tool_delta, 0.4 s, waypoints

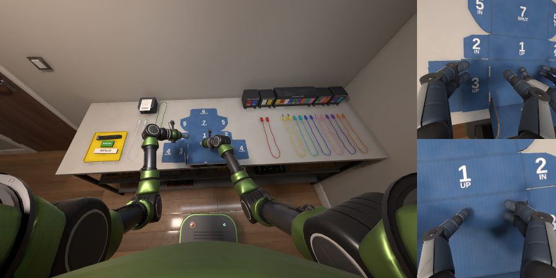R 10 874 512, 5 87 48, 100 -7 1, 60, tips 0 -39 145, 12 38 146, -12 38 146. L -173 795 507, 18 89 42, 98 -18 -4, 60, tips 0 39 146, 12 -38 147, -12 -38 147. Base. Head 0 58. Camera 1696, 0 85 53, 100 0 0

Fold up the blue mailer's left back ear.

R491500515501499500504t500496500i500501500m500502502 L541465566503517503499t500499500i500500500m500500500 B500500500 E501500
